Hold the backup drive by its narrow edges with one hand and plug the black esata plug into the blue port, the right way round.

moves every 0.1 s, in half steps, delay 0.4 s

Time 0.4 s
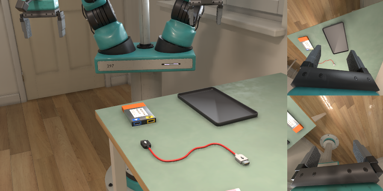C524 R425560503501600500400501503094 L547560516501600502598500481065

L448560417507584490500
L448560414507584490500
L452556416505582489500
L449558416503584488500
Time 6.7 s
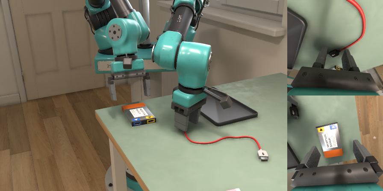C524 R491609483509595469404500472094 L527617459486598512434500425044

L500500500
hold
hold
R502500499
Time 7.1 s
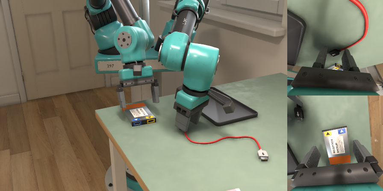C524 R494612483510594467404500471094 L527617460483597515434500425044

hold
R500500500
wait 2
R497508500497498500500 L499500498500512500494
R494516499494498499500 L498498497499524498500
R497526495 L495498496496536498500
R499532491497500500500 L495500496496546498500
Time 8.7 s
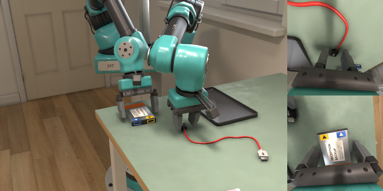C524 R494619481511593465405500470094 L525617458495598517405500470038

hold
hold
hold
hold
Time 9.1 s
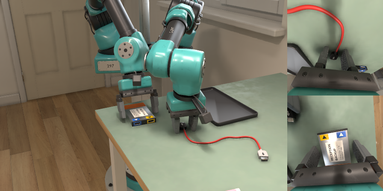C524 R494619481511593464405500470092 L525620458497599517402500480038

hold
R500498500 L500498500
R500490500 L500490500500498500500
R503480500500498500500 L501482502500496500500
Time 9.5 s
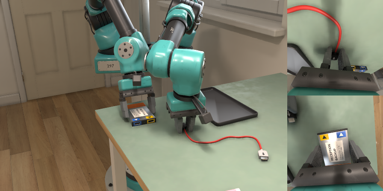C524 R494619481511593464405500470074 L525620458497599517402500480021

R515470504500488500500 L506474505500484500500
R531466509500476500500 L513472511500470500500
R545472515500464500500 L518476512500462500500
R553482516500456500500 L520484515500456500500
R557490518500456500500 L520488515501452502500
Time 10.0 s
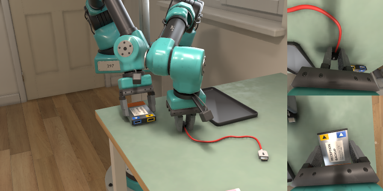C524 R494617481512593465405500468074 L525617458496599517403500476021

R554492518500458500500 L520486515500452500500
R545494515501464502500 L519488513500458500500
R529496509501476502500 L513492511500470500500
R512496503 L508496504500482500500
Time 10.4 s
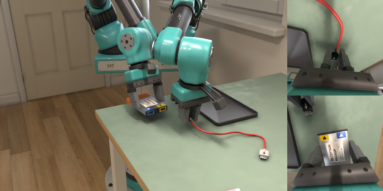C524 R505612484522593469418500443074 L529613461491599515415500448021

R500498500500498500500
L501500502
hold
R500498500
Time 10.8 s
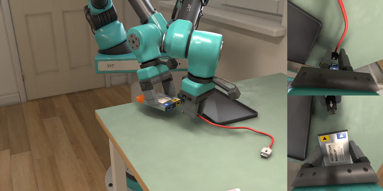C524 R513611487528593475433500426074 L532611464487598512432500426021

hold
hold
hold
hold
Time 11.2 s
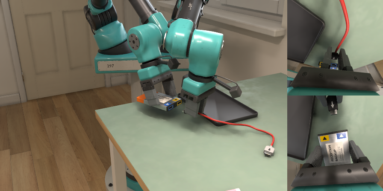C524 R513611487528593475433500426074 L533611464487598512433500425021

hold
hold
hold
hold
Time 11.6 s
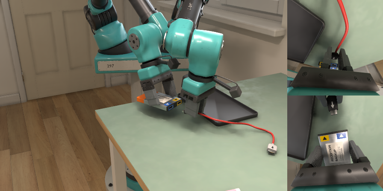C524 R513611487528593475433500426074 L532611464487598512433500426021

hold
hold
hold
hold
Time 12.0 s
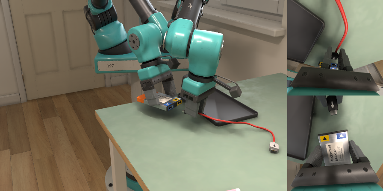C524 R513611487528593475433500426074 L532611464487598512433500426021

hold
hold
hold
hold
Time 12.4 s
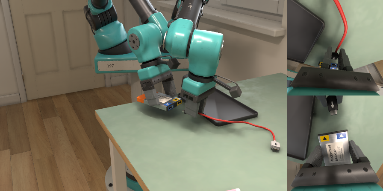C524 R513611487528593475433500426074 L532611464487598512433500426021

hold
hold
hold
hold
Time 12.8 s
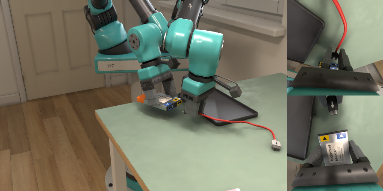C524 R513611487528593475433500426074 L532611464487598512433500426021

hold
hold
L492500503503500505500
L482502506509500509500
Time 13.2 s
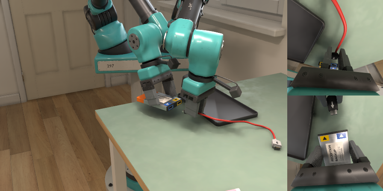C524 R513611487528593475433500426074 L532611464487598512433500426021

L474504509514500512500
L471504511513500515500
L475502513510500510500
L480502517
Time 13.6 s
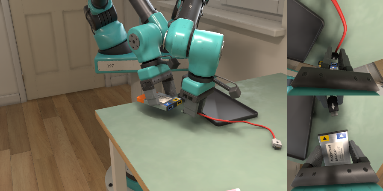C524 R513611487528593475433500426074 L531611465484598515433500426021

L485500513501500502500
L490500510
L491500509
L492498506
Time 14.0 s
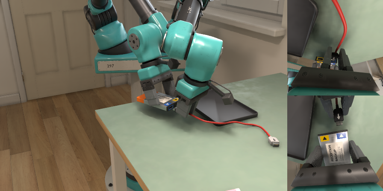C524 R513611487528593475433500426074 L525612468477595522433501426021

hold
L497500502
hold
hold
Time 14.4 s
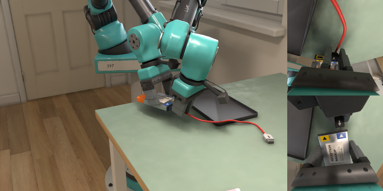C524 R513611487528593475433500426074 L523611469477595521433500425021

L495500506
L491500509
L488500511
R502498496499498498500 L485500513
R504498495 L483500514
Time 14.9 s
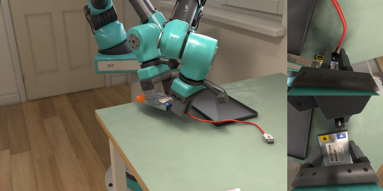C524 R513611487527593475433500426074 L523612470477595521433500425021

L483500514
L490500510
L495500503
L502502499
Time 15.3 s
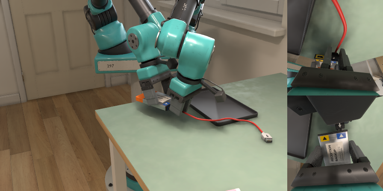C524 R512611488527593476433500426074 L522611471477595520434500425021

L508502494
L508500494
hold
hold
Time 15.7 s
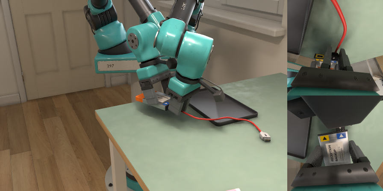C524 R512610487527593476433500426074 L521611471477595521433500425021

hold
L500500500499500498519
hold
L498500501500502500500
hold
L500500500
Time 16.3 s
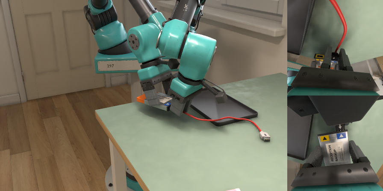C524 R513611487528593475434500425074 L522611470476595522433500425021

L502492496
R500500500 L504482495
R500510500 L510466490
R501520502 L517448486
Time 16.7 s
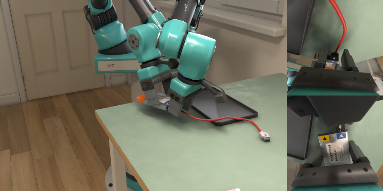C524 R513611487528593475434500425074 L522611470477595522433500426040

R501530502 L524434478
R500536500498500501500 L527426476
R500528500 L525434477
R502516499 L520446480
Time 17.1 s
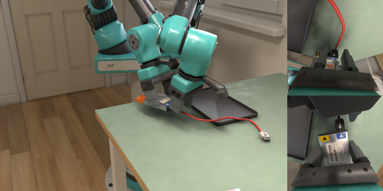C524 R513612487528593475433500425074 L524606469477595522433500426040

R500508500 L512470489
R500504500500500500520 L505486497
hold
hold
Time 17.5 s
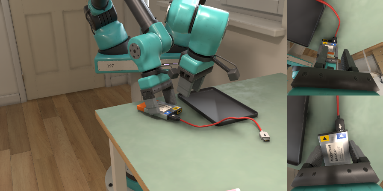C524 R513619487528593474433499425074 L529591464477595521433500426040

hold
hold
R498490504
R493476507
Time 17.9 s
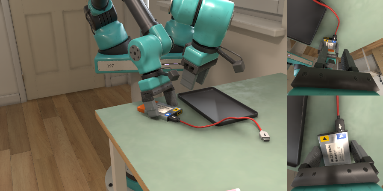C524 R513619487528593474433499426093 L530588463477595522433500426040

R488456511
R487438512
R487424512
R487422512
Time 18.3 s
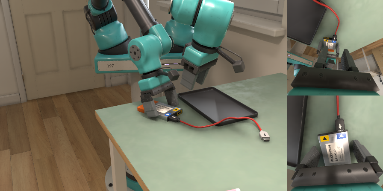C524 R513619487528593474433499425094 L530588463477595522433500426040

R490436510
R494460505
R497478502 L502500499
hold
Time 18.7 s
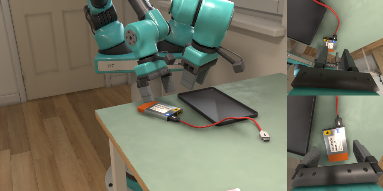C524 R510604490528593474433499425094 L530588463477595522433500426040

hold
hold
hold
hold
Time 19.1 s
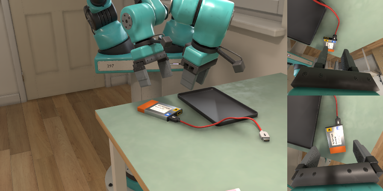C524 R509596491528593474433499425094 L531588463477595522433500426040

hold
hold
hold
hold
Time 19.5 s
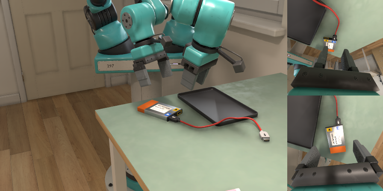C524 R509596491528593474433499425094 L531588463477595522433500426040

hold
hold
hold
hold
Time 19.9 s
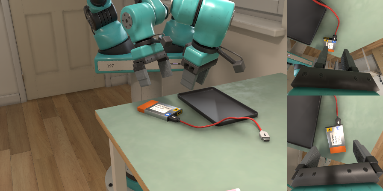C524 R509596491528593474433499425094 L531588463477595522433500426040

done
